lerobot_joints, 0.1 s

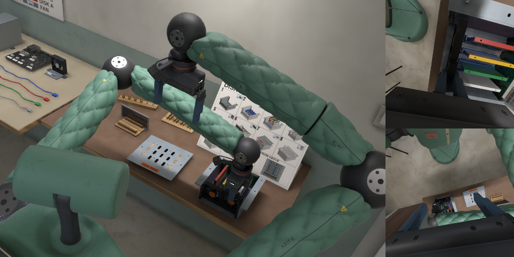R joints 132 29 -75 112 -41 105 -85, 425 0 484, 0 0 -100, 0 100 0, 110. L joints 111 14 -103 107 108 -78 1, 631 -148 77, -1 1 -100, 100 5 -1, 15. Torso joints 505. Base. Camera -243 -410 1034, 70 37 -61, 55 -82 13
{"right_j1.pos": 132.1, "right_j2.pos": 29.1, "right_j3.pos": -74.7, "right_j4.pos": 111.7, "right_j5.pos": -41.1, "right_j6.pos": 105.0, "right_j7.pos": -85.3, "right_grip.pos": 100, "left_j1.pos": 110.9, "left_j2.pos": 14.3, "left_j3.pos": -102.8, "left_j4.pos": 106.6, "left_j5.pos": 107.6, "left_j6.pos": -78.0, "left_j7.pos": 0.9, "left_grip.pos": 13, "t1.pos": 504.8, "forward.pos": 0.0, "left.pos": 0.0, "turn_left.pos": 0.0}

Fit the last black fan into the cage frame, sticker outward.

{"right_j1.pos": 132.1, "right_j2.pos": 29.1, "right_j3.pos": -74.7, "right_j4.pos": 111.7, "right_j5.pos": -41.1, "right_j6.pos": 105.0, "right_j7.pos": -85.3, "right_grip.pos": 100, "left_j1.pos": 110.8, "left_j2.pos": 14.3, "left_j3.pos": -102.7, "left_j4.pos": 106.7, "left_j5.pos": 107.4, "left_j6.pos": -77.6, "left_j7.pos": 0.9, "left_grip.pos": 0, "t1.pos": 504.9, "forward.pos": 0.0, "left.pos": 0.0, "turn_left.pos": 0.0}
